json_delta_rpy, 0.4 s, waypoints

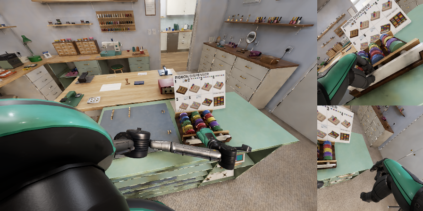R 515 -220 384, -1 0 -100, 100 2 -1, 46, tips 15 5 124, 15 89 126, 7 44 74, -10 40 66, -22 39 60. L 516 56 62, 28 19 -94, -69 -64 -34, 3, tips 15 -38 124, 24 -55 126, 7 -56 126, -10 -43 56, -22 -42 51. Base. Head 36 38. Camera 104 53 594, 61 46 -64, 59 -81 -2

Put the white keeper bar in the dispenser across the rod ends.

{"right": {"position": {"x": 0.9, "y": 0.0, "z": -0.4}, "grip": 0.49, "index": {"index_x": 0.0, "index_y": 0.6, "index_z": 0.0}, "middle": {"middle_x": 0.0, "middle_y": 0.0, "middle_z": -0.7}, "little": {"little_x": 0.2, "little_y": 0.0, "little_z": 0.1}}, "left": {"position": {"x": 0.2, "y": 0.9, "z": -3.2}, "rotation": {"roll": 0.0, "pitch": 0.3, "yaw": 0.0}, "grip": 0.09, "thumb": {"thumb_x": -0.2, "thumb_y": 3.6, "thumb_z": 0.1}, "index": {"index_x": -0.9, "index_y": -3.3, "index_z": 0.1}, "middle": {"middle_x": -0.1, "middle_y": -2.6, "middle_z": 0.2}, "ring": {"ring_x": -0.2, "ring_y": -0.3, "ring_z": -0.1}, "little": {"little_x": 0.4, "little_y": 0.0, "little_z": -0.1}}}
